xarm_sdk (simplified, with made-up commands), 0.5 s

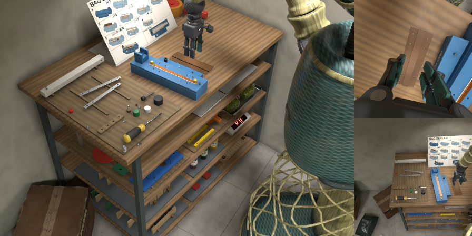R 503 -516 74, 0 0 -100, 57 82 0, 46. Base. Camera 601 1130 1276, -1 -71 -70, -100 1 0
arm.set_servo_cartesian([503.5, -516.5, 74.4, -179.9, -0.1, 145.1])
arm.set_gripper_position(353)
base.move(0.0, 0.0, 0.0)

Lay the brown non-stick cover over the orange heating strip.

arm.set_servo_cartesian([503.7, -516.3, 60.6, -179.9, -0.2, 145.1])
base.move(-0.1, 0.0, 0.0)
